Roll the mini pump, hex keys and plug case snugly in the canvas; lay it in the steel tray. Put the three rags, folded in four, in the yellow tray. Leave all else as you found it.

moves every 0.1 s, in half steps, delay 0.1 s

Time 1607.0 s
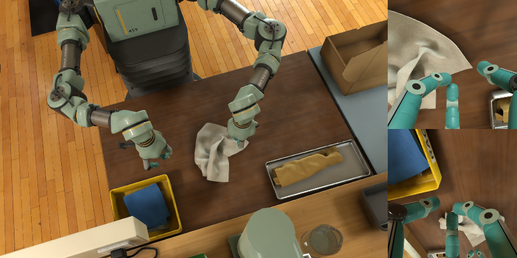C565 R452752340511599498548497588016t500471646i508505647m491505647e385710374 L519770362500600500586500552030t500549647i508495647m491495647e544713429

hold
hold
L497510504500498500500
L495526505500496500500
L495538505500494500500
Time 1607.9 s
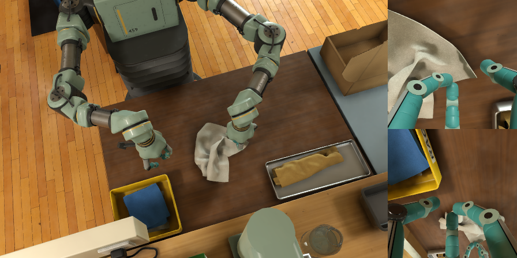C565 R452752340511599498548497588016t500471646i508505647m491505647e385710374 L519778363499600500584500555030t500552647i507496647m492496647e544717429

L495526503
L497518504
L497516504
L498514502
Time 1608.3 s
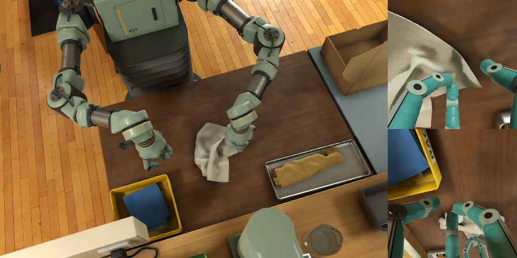C565 R452752340511599498548497588016t500471646i508505647m491505647e385710374 L518783363499600500583500556030t500552647i507496647m492496647e544720429

L500514502
hold
hold
hold
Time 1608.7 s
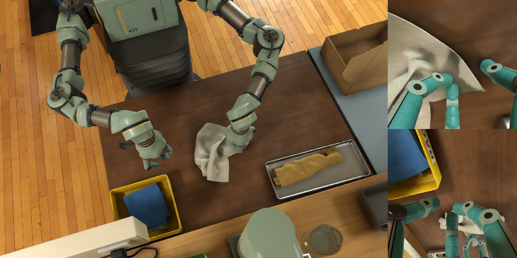C565 R452752340511599498548497588016t500471646i508505647m491505647e385710374 L518785363499600500583501556030t500552647i507496647m492496647e544721429

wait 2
Lt500495500i495503500m505503500
hold
Lt500495500i495503500
Lt500495500i494503499m506503499
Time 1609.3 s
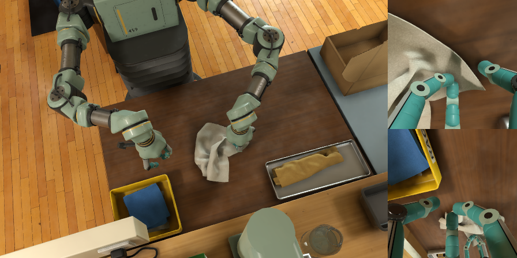C565 R452752340511599498548497588016t500471646i508505647m491505647e385710374 L518785363499600500583501556024t500548647i506498648m494497648e544721429

Lt500495500
Lt500495500
Lt500495500
Lt500495500
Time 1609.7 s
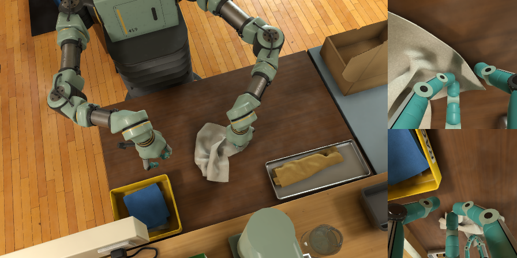C565 R452752340511599498548497588016t500471646i508505647m491505647e385710375 L518785363499600500583501556020t500542647i506499649m494499649e544721429

Lt500495500
Lt500495500
Lt500495500
Lt500495500
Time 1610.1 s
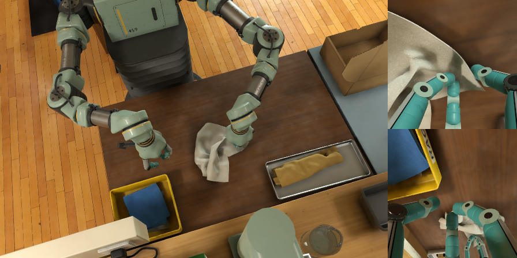C565 R452752340511599498548497588016t500471646i508505647m491505647e385710375 L518785363499600500583501556016t500536647i506499649m494499649e544721429

Lt500495500
Lt500495500
Lt500495500
Lt500494500
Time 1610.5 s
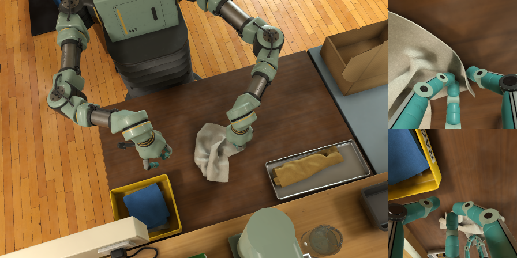C565 R452752340511599498548497588016t500471646i508505647m491505647e385710374 L518785363499600500583501556012t500530647i506499649m494499649e544721429

Lt500494500
Lt500494500
Lt500494500
Lt500494500
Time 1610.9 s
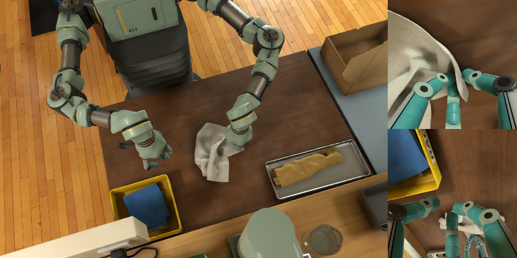C565 R452752340511599498548497588016t500471646i508505647m491505647e385710375 L518785363499600500583501556007t500523647i506499649m494499649e544721429

Lt500494500
Lt500494500
Lt500494500
Lt500494500
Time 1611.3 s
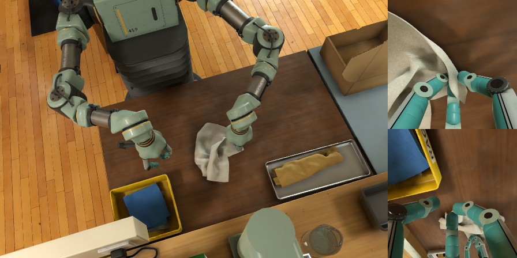C565 R452752340511599498548497588016t500471646i508505647m491505647e385710375 L518785363499600500583501556003t500516647i506499649m494499649e544721429

Lt500494500
Lt500497499i493502497
Lt500489494i483508489m517509489
Lt500481489i473514480m527515480
Lt500475485i467518471m533518472
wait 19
L499498504500498500500
L503494509500496500500
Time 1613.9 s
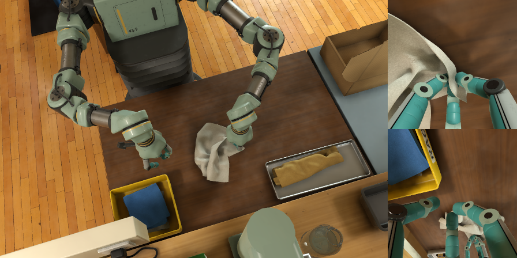C565 R452752340511599498548497588016t500471646i508505647m491505647e385710374 L518785363499600500583501556000t500513647i505499649m495499648e544721429

L506490511500494500500
L508486512500494500500
L508482512498494500500
L508480512498494500500
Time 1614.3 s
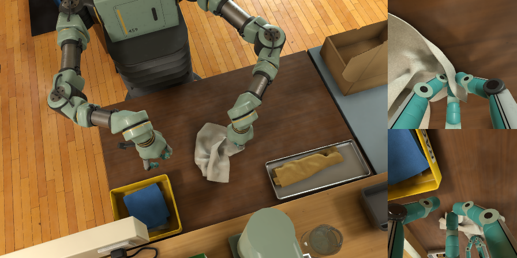C565 R452752340511599498548497588016t500471646i508505647m491505647e385710375 L519784364499600500582501558000t500513647i505498649m495499648e545721430

L508482512500494500500
R499498504 L508482513500492500500
R507500505498496498500 L509486520500490500500
R517500507498494498500 L511488530498486502500
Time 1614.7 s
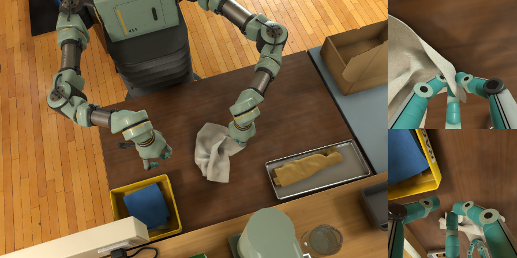C565 R452752340511599498548497588016t500471646i508505647m491505647e385710374 L521782366499600500580501561000t500513647i505498649m495499648e547719432

R525500508499490496500 L512492538497484504500
R527500509499490496500 L513492543497484504500
R529500511497488495500 L513492545497484506500
R529500511497488495500 L511492544497484506500
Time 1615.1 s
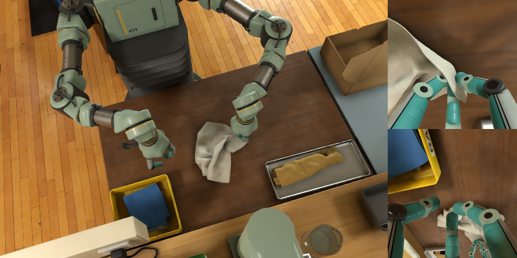C565 R455752341513599498544496590016t500471646i508505647m491505647e387711375 L523781371498600498575502566000t500513647i505498649m495499648e551718437

R529500509497488495500 L511492544495484505500
R529500509497488495500 L511494544495484503500
R529500509497488495500 L513494545497482504500
R531502511497488495500 L511494544497484504500
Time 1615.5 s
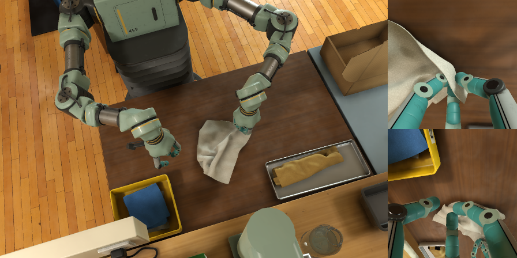C565 R460752342515599497539497592016t500471646i508505647m491505647e390712375 L525780377496600496569506572000t500513647i505498649m495499648e557718444

R535504512497488495500 L503494545499488504500
R542506513497486495500 L490494545
R548506514499486496500 L482496546
R550506515497486495500 L478496547500498500500
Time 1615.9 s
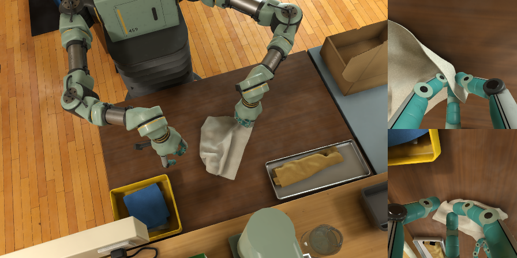C565 R466753344518598497532498595016t500471646i508505647m491505647e394713376 L526780384494600494563508577000t500513647i505498649m495499648e561717450

R552508517497486493500 L478496547
R552508517497486493500 L478496547
R550508517497486493500 L478498547
R552508517497484495500 L478498547
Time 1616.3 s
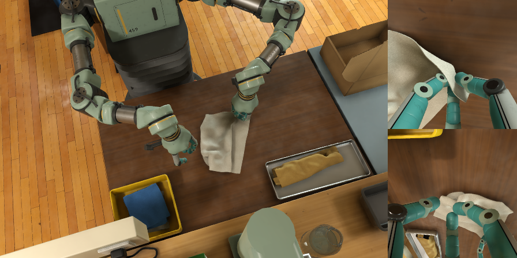C565 R474755346520598497525498597016t500471646i508505647m491505647e400715377 L523779391494600494563508578000t500513647i505498649m495499648e563717454

R550508517497484495500 L478498547
R552508517497484495500 L478496547
R552508515497486493500 L478496547
R550508515497486493500 L478496545
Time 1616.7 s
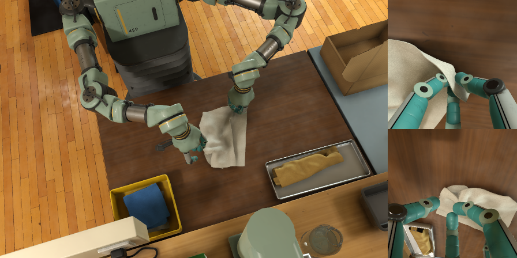C565 R483757348523597497517499599016t500471646i508505647m491505647e407717379 L520780398494600494563508578000t500513647i505498649m495499648e565716458

R535504512 L484498534
hold
R505498505
hold
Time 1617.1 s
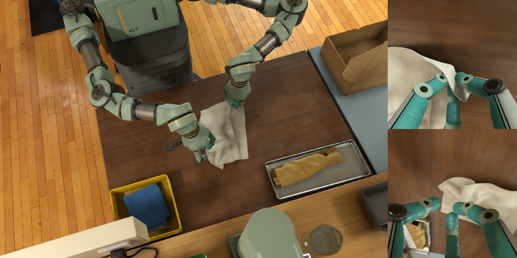C565 R490758349525597498511499599016t500471646i508505647m491505647e413717382 L518780403494600494563508578000t500513647i505498649m495499648e566716461

hold
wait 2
R517506521500496500500 L498496510
R536514540500494502500 L499498520
R553520558500490502500 L497498528
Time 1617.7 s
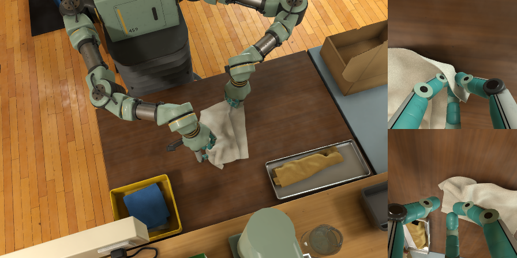C565 R490758350526597498510500599016t500471646i508505647m491505647e413718382 L518780404494600494563508578000t500513647i505498649m495499648e566716461

R560522565500490502500 L499498532
R562522567500490502500 L498498534
R562522567500490502500 L496498534
R562522565500490502500 L496498534
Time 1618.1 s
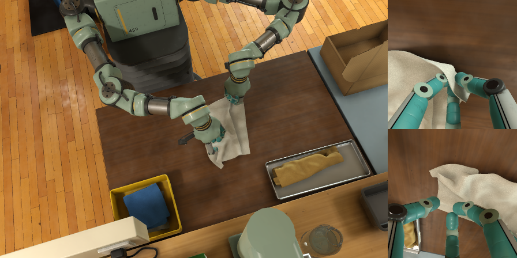C565 R499762359524597499505500600016t500471646i508505647m491505647e421719386 L518780408494600494563508578000t500513647i505498649m495499648e567716464

R562522565500490502500 L496498534
R564522567500490500500 L498498534
R560522565500490500500 L499498532
R543516548 L498498524
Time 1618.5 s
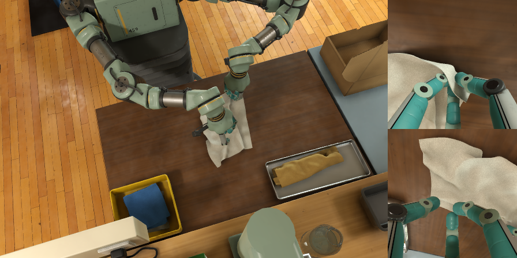C565 R509766368523597501500499600016t500471646i508505647m491505647e430721391 L518780413494600494563508578000t500513647i505498649m495499648e568716468

R524508528
hold
hold
R497496504
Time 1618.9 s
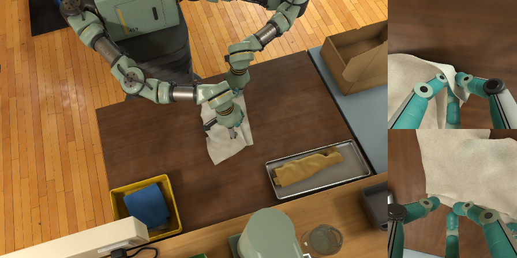C565 R515768374523597501497500600016t500471646i508505647m491505647e435721395 L518780416494600494563508578000t500513647i505498649m495499648e569716470

hold
Rt500488501i499499500m502499500
Rt500483501
Rt500483501
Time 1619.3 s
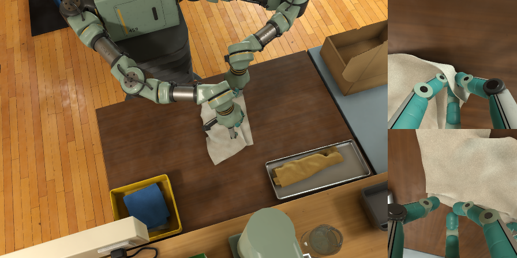C565 R515768374523597501497499600017t500469647i508505647m491505647e435721396 L518780416494600494563508578000t500513647i505498649m495499648e569716470

Rt500486500
Rt500491499
hold
hold
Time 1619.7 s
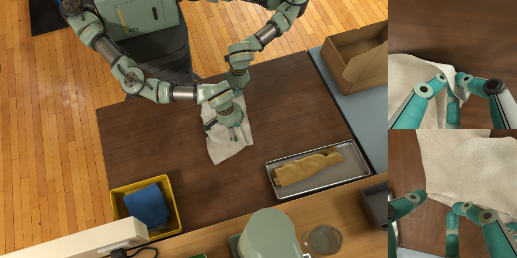C565 R515768374523597501497500600029t500449647i508504647m493504647e435721396 L518780416494600494563508578000t500513647i505498649m495499648e569716470

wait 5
R494496501
hold
hold
hold
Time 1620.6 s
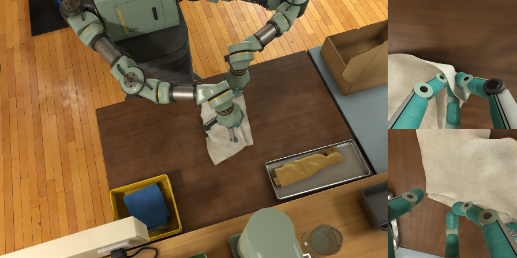C565 R515768374523597501497500600030t500447646i508504647m493504647e435721395 L518780416494600494563508578000t500513647i505498649m495499648e569716470

hold
R493514503500496502500
R489532502499494504500
R487548504499490504500
R487554504499490504500
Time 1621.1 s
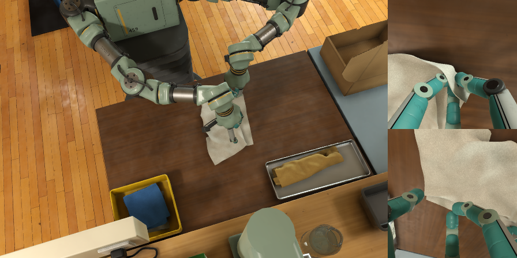C565 R515771374522598501495500600030t500447646i508504647m493504647e435722396 L518780416494600494563508578000t500513647i505498649m495499648e569716470

R485556504499488504500
R486552502499490504500
R489544502499492504500
R493530503
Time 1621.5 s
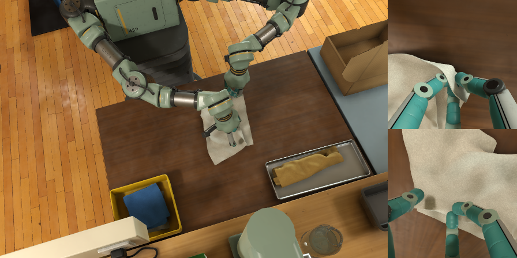C565 R513779374520598503489499599030t500447646i508504647m493504647e435727396 L518780416494600494563508578000t500513647i505498649m495499648e569716470

R495522503
R495516503
R495514503
R495514503
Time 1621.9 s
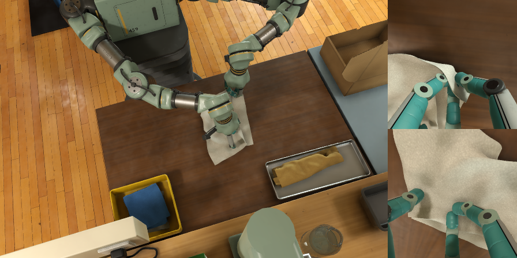C565 R513784374519598503488500599030t500447646i508504647m493504647e435730397 L518780416494600494563508578000t500513647i505498649m495499648e569716470

R488510502 L494498501
R478504500 L492498499
R470500499 L490498498
R464498496 L490496498
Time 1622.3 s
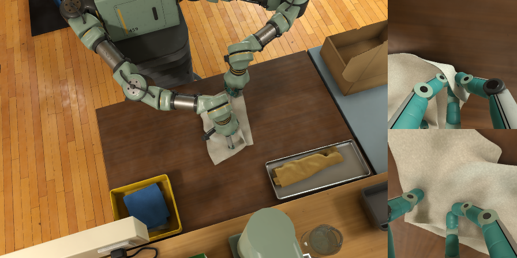C565 R511785374519598503488500599030t500447646i507504647m492504647e434732397 L517780416494600494563508578000t500513647i505498649m495499648e569716470

R464498498 L490496498
R462498498 L488496500
R462498500 L480498499
R460498497500500502500 L470498497
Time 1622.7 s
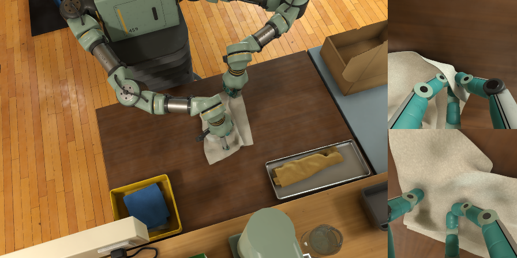C565 R506785373519598502488500599029t500447646i506503646m492504647e428734393 L516780415494600494562508578000t500513647i505498649m495499648e569716468

R456498497499500504500 L463498494
R456498497499500506500 L459496493
R456498497499500506500 L459496493
R456498497499500506500 L459496493
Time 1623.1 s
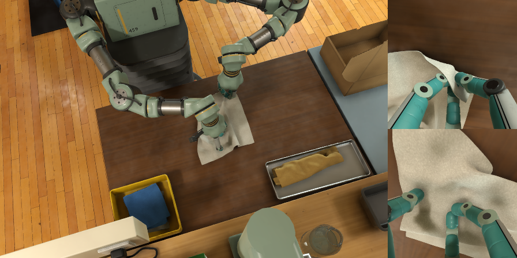C565 R500785373517599502488500599029t500447646i506503646m492504647e422735389 L511780414494600494563508578000t500513647i505498649m495499648e567716464

R456498497499500506500 L458498495
R456498497501500506500 L458498495
R456498497501500506500 L456498495
R458498497501500506500 L461496493
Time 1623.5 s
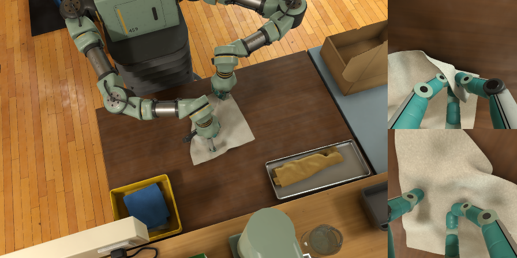C565 R494785372514599502488500599029t500447646i506503646m492504647e417736387 L505780413494600494563508578000t500513647i505498649m495499648e565716458

R468498497 L468496495
hold
hold
hold
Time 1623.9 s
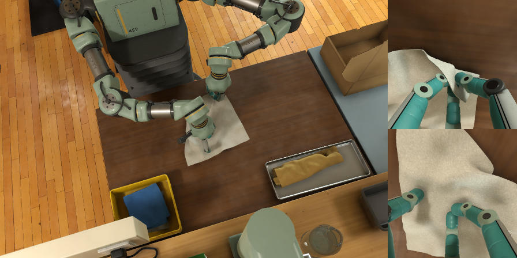C565 R489786371512599502488499599029t500447646i506503646m492504647e414735385 L500780412494600495563508578000t500513647i505498649m495499648e562715453

hold
R486496500 L495498503
R474496496 L491498503
R463498492 L487498504
R459498491 L487496504
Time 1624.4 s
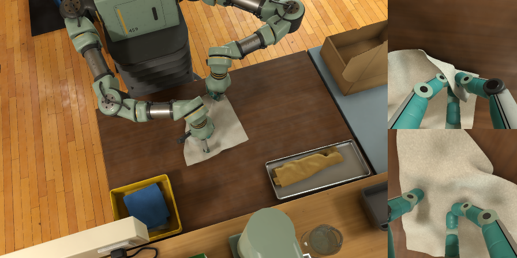C565 R488785371512599502488499599030t500447646i507503647m492504647e412735384 L500780412494600494563508578000t500513647i505498649m495499648e562715453

R457498491 L487496506
R459498491 L487496506
R459498491 L487498506
R461498491 L487498504
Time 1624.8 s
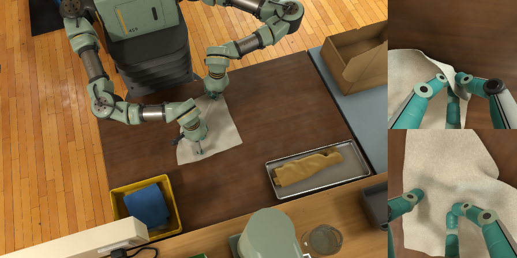C565 R482785370512599502488499599030t500447646i507504647m492504647e406736382 L498780413494600494563508578000t500513647i505498649m495499648e562715452

R471498493
hold
hold
hold
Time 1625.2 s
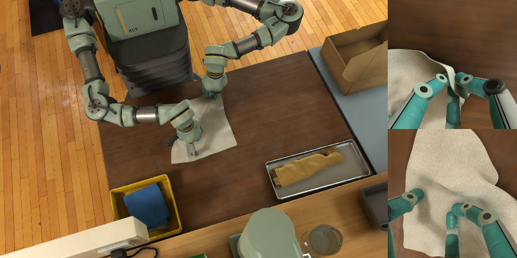C565 R477785368512599502488499599030t500447646i506504646m492504647e402736381 L497780413494600494563508578000t500512647i505498649m495499648e561715451

R496498501
hold
R496496501
R498486502
R500474502
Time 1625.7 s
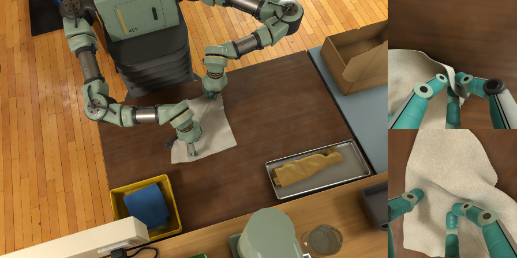C565 R477785368512599502488499599030t500447646i506504646m492504647e402736381 L497780413494600494563508578000t500512647i505498649m495499648e561715451

R502464502
R507460505498498500500
R528466515500492498500
R551474525501486496500
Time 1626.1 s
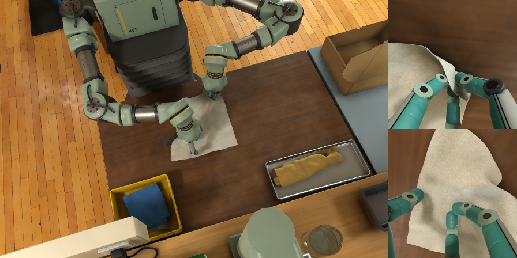C565 R477782368512599502488499599030t500447646i507504647m492504647e402733380 L497780413494600495563508578000t500512647i505498649m495499648e561715451

R569480534501482494500
R577482535501480492500
R581482538501478492500
R581484538501478492500
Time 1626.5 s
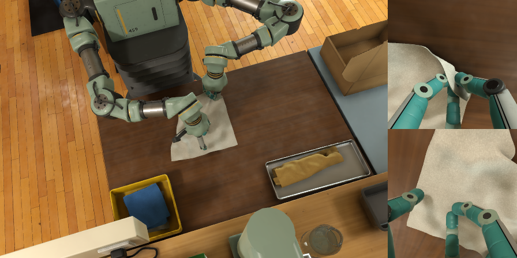C565 R487778372513599504480499598030t500447646i507504647m492504647e410731382 L497780413494600494563508578000t500512647i505498649m495499648e561715451

R581484538501476492500 L496496501
R577484537501478492500
R556488528501484494500
R532492517
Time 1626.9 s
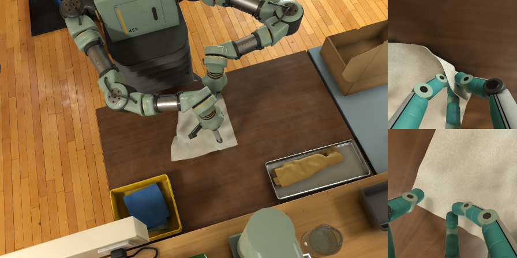C565 R500776378517598507468499595030t500447646i507504647m492504647e422730388 L497780413494600494563508578000t500512647i505498649m495499648e561715451

hold
hold
hold
hold
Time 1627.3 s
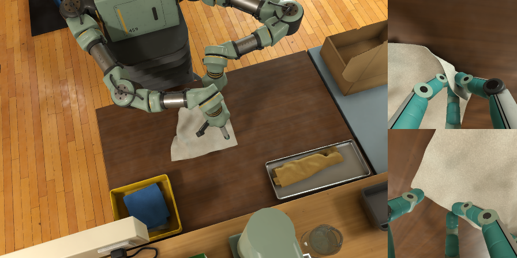C565 R504776379518598507464499593030t500447646i507504647m492504647e425730390 L497780413494600494563508578000t500512647i505498649m495499648e561715451

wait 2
R508510501498506502500
R520522501497514506500
R531532499496520510500
R533536499496520510500
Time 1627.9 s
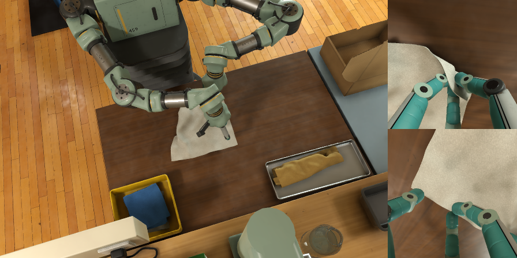C565 R505777379517598507466500594030t500447646i507504647m492504647e427730391 L497780413494600494563508578000t500512647i505498649m495499648e561715451

R524530500497516508500
R512524500
R502516500
R498514502
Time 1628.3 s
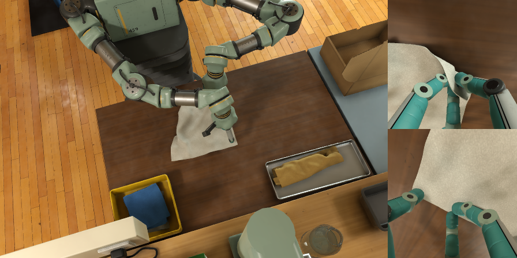C565 R510782379513599504475499597030t500447646i507504647m492504647e434730396 L497780413494600494563508578000t500512647i505498649m495499648e561715451

R498514502
R497512504
R497508504
hold
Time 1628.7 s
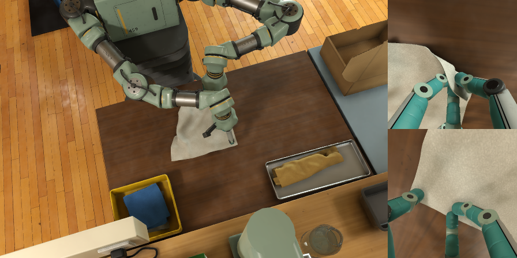C565 R510785379513599503476500597030t500447646i507504647m492504647e435731397 L497780413494600494563508578000t500512647i505498649m495499648e561715451

R496500501
R496500501 L498498502
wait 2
Rt500516501i496498497m505497496
Rt500506504
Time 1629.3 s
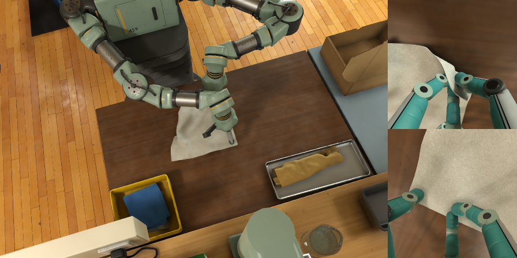C565 R510785379513599503476500597029t500448646i507503646m492504647e435731397 L497780413494600494563508578000t500512647i505498649m495499648e561715451

Rt500513502i496498497
Rt500515500
Rt500518499
Rt500517498
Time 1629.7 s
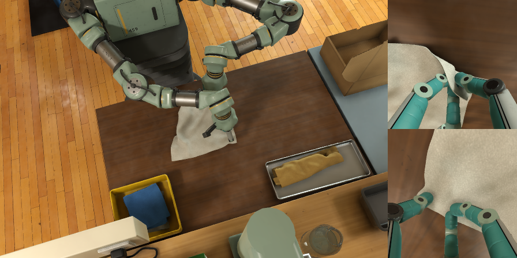C565 R510785379513599502476501597017t500464649i506501645m493502645e434731397 L497780413494600494563508578000t500512647i505498649m495499648e561715451

Rt500516498
Rt500516497
Rt500515497
Rt500515496
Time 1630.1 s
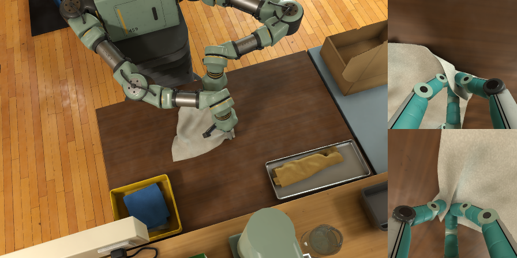C565 R510786379513599503476500597003t500483646i506501645m493502645e434731397 L497780413494600494563508578000t500512647i505498649m495499648e561715451

Rt500515495
Rt500516493
Rt500516492
hold
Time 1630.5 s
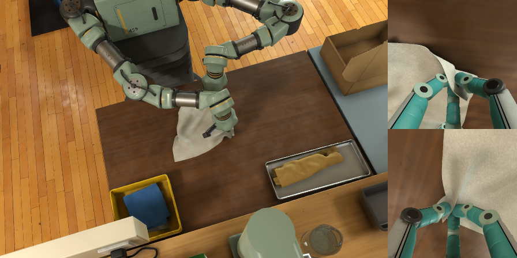C565 R510786379513599503476500597001t500490646i505505645m494506646e434731397 L497780413494600494563508578000t500512647i505498649m495499648e561715451

hold
R495492503t500514493 L498494502
R493484503 L498492502
R494478501 L498490502
R494474501m504494497 L498488502
R494472501 L498488502
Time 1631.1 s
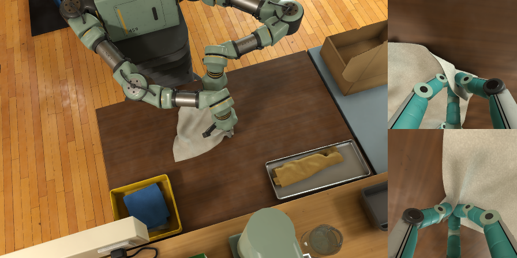C565 R510784379513599503476500597002t500491646i506506645m494507646e434731397 L497779413494600494563508578000t500512647i505498649m495499648e561715451

R492470501 L498486502
R483462495502506502500 L494476499498500500500
R471452489505510505500 L492464497498500498500
R462444484507516507500 L490454496
